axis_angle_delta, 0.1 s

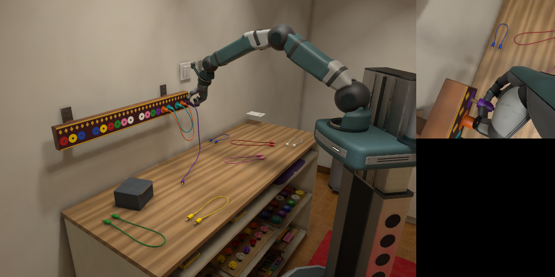R 592 -501 1102, 76 3 -65, -55 -50 -67, 3, tips 18 34 106, 19 58 108, 6 45 62. Base. Camera 710 968 1506, -13 -92 -37, -99 15 0

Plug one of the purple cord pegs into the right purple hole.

position: 0.0 0.0 0.0; rotation: -0.27 -0.32 0.91 0.1; gripper: 0.0; thumb: 0.1 1.2 -0.6; index: 0.2 -1.1 -0.6; middle: 0.0 0.0 0.1
base: 0.0 0.0 0.0
